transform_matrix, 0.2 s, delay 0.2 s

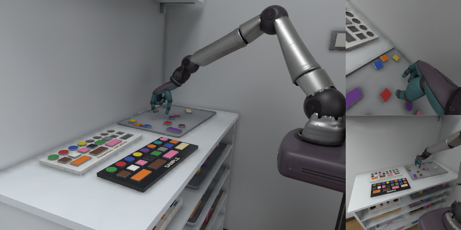R 677 -32 59, 0 0 -100, 95 30 1, 24, tips 14 20 125, 15 74 126, 7 44 74, -10 40 66, -21 39 59. Base. Camera 36 931 362, 50 -83 -27, -85 -53 5
matrix: -0.304 0.953 0.005 0.677 0.953 0.304 0.005 -0.032 0.003 0.006 -1.000 0.059; gripper: 0.024; thumb: 0.014 0.020 0.125; index: 0.015 0.074 0.126; middle: 0.007 0.044 0.074; ring: -0.010 0.040 0.066; little: -0.021 0.039 0.059
base: 0.000 0.000 0.000

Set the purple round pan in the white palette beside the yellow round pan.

matrix: -0.157 0.988 0.002 0.669 0.988 0.157 0.006 -0.110 0.006 0.003 -1.000 0.039; thumb: 0.015 0.020 0.125; index: 0.015 0.075 0.125; middle: 0.007 0.043 0.074; little: -0.021 0.040 0.059
